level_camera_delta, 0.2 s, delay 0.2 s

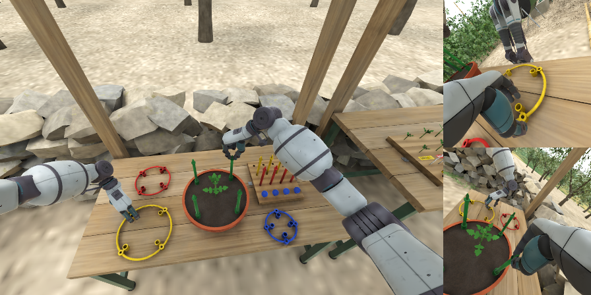R 47 611 540, -1 100 0, -97 -1 25, 0, tips 21 44 153, 25 68 154, 8 56 79. L -459 862 387, 0 100 0, -79 0 61, 61, tips 22 -18 153, 34 -98 154, 9 -99 154. Head 3 46. Camera 909, 0 72 70, 100 0 0

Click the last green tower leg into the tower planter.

R501498500500500499500t500499500i500500499m500500500 L500525501501500500501t500501500i500500500m500500500
